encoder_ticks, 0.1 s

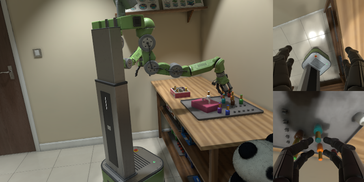R joints 35 7 58 36 38 -99 -80, 569 -504 85, 33 -8 -94, 25 97 0, 23, tips 18 -20 147, 18 20 146, -18 19 147, -18 -19 146. L joints 20 -17 85 45 120 148 -132, 474 341 147, 0 0 -100, 62 -79 0, 126, tips 18 74 147, 18 -74 147, -18 -74 147, -18 74 147. Torso joints 668. Base. Camera -867 -1296 581, 58 77 -27, 78 -62 -8
2450,2128,2705,2463,2478,919,1133,23,18,-20,147,18,20,146,-18,19,147,-18,-19,146,2279,1860,3012,2556,3412,3731,545,126,18,74,147,18,-74,147,-18,-74,147,-18,74,147,668,0,0,2048

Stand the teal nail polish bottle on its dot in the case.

2450,2127,2703,2464,2476,925,1131,24,18,-20,147,18,19,146,-18,19,147,-18,-19,147,2279,1860,3012,2556,3412,3731,545,126,18,74,147,18,-74,147,-18,-74,147,-18,74,147,668,0,0,2048
